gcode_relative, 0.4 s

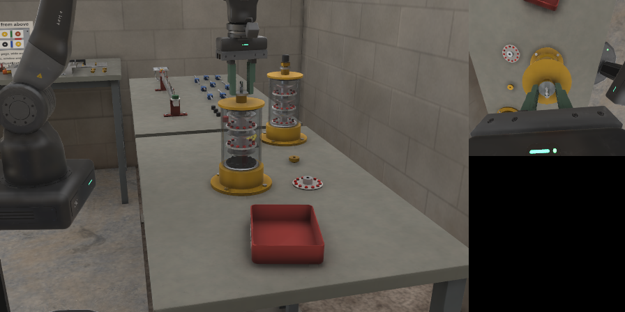R 569 7 242, 0 0 -100, -95 -31 0, 33. Base. Camera 527 -1110 475, 2 94 -34, 100 -2 0

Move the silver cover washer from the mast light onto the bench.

G91 G1 X0.3 Y0.9 Z36.6 A0.0 B0.0 C0.0 S24.9
